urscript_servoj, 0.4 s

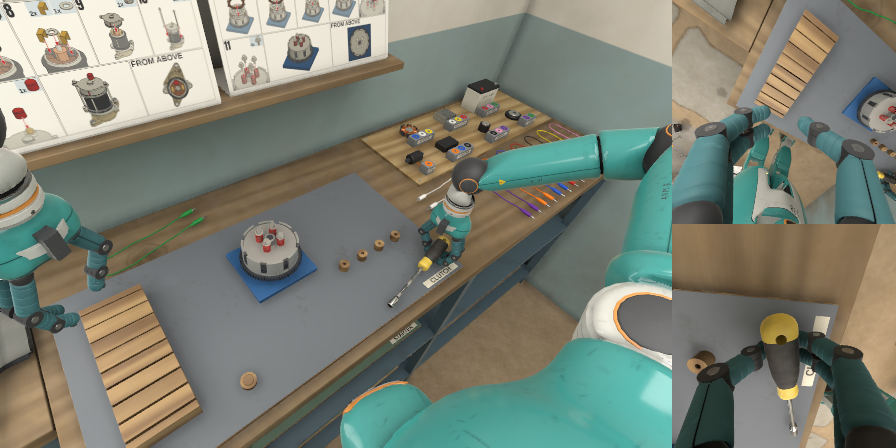R joints 92 98 -105 112 -86 57 22, 378 -437 37, -1 0 -100, -99 -15 1, 21, tips 0 -21 146, 12 14 146, -12 20 146. L joints 99 64 -54 97 -79 109 -3, 479 209 292, 0 0 -100, 50 -87 0, 30, tips 0 24 145, 12 -23 147, -12 -23 147. Torso joints 457. Base. Camera 130 133 692, 50 -47 -73, -60 -79 9
servoj([1.6126, 1.7148, -1.8327, 1.9528, -1.5066, 1.0000, 0.3774]) # right
rq_move(212) # right
set_thumb([0.000, -0.021, 0.146]) # right
set_index([0.012, 0.014, 0.146]) # right
set_middle([-0.012, 0.020, 0.146]) # right
servoj([1.7308, 1.1197, -0.9372, 1.6876, -1.3779, 1.9064, -0.0441]) # left
rq_move(195) # left
set_thumb([0.000, 0.024, 0.145]) # left
set_index([0.012, -0.023, 0.147]) # left
set_middle([-0.012, -0.023, 0.147]) # left
set_torso([0.457])
set_base([0.000, 0.000, 0.0000])

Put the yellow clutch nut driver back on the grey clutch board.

servoj([1.5935, 1.6976, -1.8374, 1.9452, -1.5193, 0.9782, 0.3792]) # right
rq_move(245) # right
set_thumb([0.000, -0.019, 0.145]) # right
set_index([0.012, 0.010, 0.145]) # right
set_middle([-0.012, 0.018, 0.146]) # right
set_index([0.012, -0.022, 0.147]) # left
